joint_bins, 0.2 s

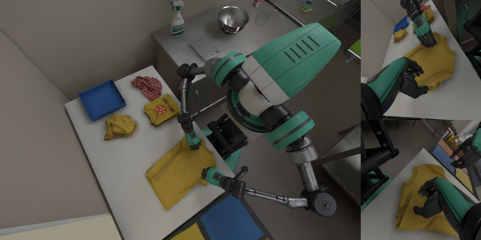R joints 31 49 -52 122 72 -67 -39, 316 -60 850, -1 -1 -100, -4 100 -1, 40, tips 15 19 124, 21 74 125, 4 74 125, -12 75 121, -27 77 109. L joints 39 72 -47 125 91 -58 -33, 368 168 928, -1 0 -100, -27 96 1, 37, tips 15 -21 124, 21 -73 125, 4 -73 126, -13 -74 122, -28 -76 109. Torso joints 292. Base. Camera 629 162 1916, -28 -34 -90, -83 55 5

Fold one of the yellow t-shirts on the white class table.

127 128 127 126 127 130 126 106 128 128 128 128 128 128 128 128 128 128 128 128 128 128 128 128 128 128 128 128 128 128 100 128 128 128 128 128 128 128 128 128 128 128 128 128 128 128 128 128 128 128
